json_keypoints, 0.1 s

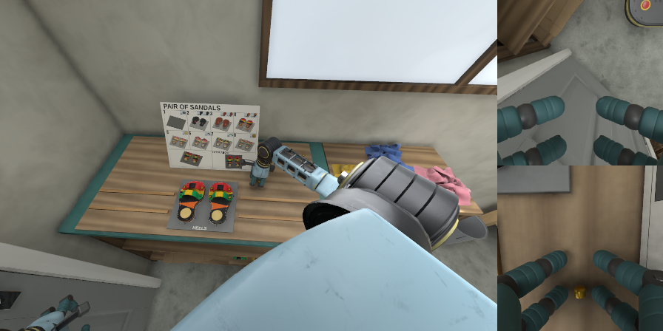R 419 -348 881, 14 14 -98, 72 -69 0, 22, tips 18 -19 131, 19 19 131, -19 19 131, -19 -19 131. L 343 315 962, 17 0 -98, -98 0 -17, 22, tips 19 19 109, 19 -19 109, -19 -19 109, -19 19 109. Base. Head -40 53. Camera 109 -48 1565, 46 -39 -80, -64 -77 0
{"right": {"points": [402.1, -365.6, 998.8, 403.7, -333.9, 881.2, 433.7, -362.7, 881.2], "thumb": [18.5, -18.8, 131.2], "index": [18.6, 19.0, 131.3], "middle": [-18.6, 18.8, 131.1], "ring": [-18.6, -19.3, 131.0]}, "left": {"points": [322.2, 314.6, 1079.8, 322.6, 315.0, 958.0, 363.4, 314.8, 965.2], "thumb": [18.6, 18.9, 109.1], "index": [18.6, -18.8, 108.9], "middle": [-18.6, -18.5, 108.6], "ring": [-18.6, 18.6, 108.6]}, "base": [0.0, 0.0, 0.000], "head": [-0.697, 0.926]}

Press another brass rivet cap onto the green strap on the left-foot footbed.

{"right": {"points": [402.3, -364.0, 997.0, 403.4, -332.8, 879.3, 433.4, -361.6, 879.3], "thumb": [18.4, -19.0, 131.2], "index": [18.6, 19.0, 131.5], "middle": [-18.6, 19.8, 131.2], "ring": [-18.6, -19.9, 131.1]}, "left": {"points": [322.1, 314.5, 1079.7, 322.6, 314.8, 958.0, 363.3, 314.6, 965.2], "thumb": [18.6, 18.9, 109.0], "index": [18.6, -19.4, 108.7], "middle": [-18.6, -18.2, 108.5], "ring": [-18.6, 18.2, 108.5]}, "base": [-0.1, 0.0, 0.000], "head": [-0.695, 0.926]}
